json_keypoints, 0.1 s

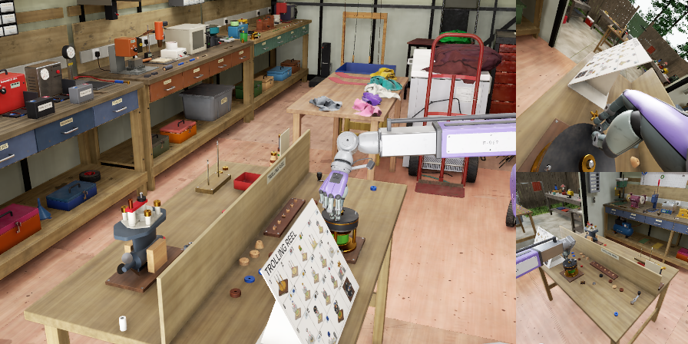R 659 255 146, 0 0 -100, 13 99 0, 10, tips 15 35 122, 24 60 122, 6 60 123, -8 31 77, -18 32 69. Base. Camera 333 1837 907, 33 -87 -36, -94 -35 0
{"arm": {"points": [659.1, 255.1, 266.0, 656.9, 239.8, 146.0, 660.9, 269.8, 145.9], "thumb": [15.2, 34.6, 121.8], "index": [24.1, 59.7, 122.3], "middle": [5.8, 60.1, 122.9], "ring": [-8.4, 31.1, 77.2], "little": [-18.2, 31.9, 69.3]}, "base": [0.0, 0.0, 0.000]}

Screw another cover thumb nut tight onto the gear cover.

{"arm": {"points": [658.0, 254.1, 266.0, 652.3, 246.5, 145.9, 664.4, 262.3, 146.0], "thumb": [15.6, 43.7, 118.4], "index": [23.2, 54.2, 121.4], "middle": [5.8, 55.7, 120.2], "ring": [-8.4, 30.1, 73.2], "little": [-16.2, 31.9, 65.3]}}
